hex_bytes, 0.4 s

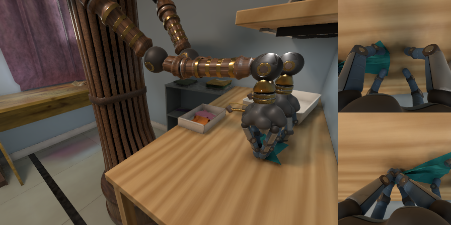R 305 350 443, 9 99 -9, 99 -8 6, 4, tips 0 -10 184, 9 0 183, -3 13 182, -9 1 183. L 426 359 576, 2 100 2, -3 -2 100, 78, tips 0 49 179, 49 0 179, 0 -48 179, -49 0 179. Base. Camera 1178, -1 40 92, 100 4 0

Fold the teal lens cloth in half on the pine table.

800800800800800800FFF8008008008008008008008008008008008007E88107FB8008008006198009048019637F97EE7FF6A47EE708802805800800800
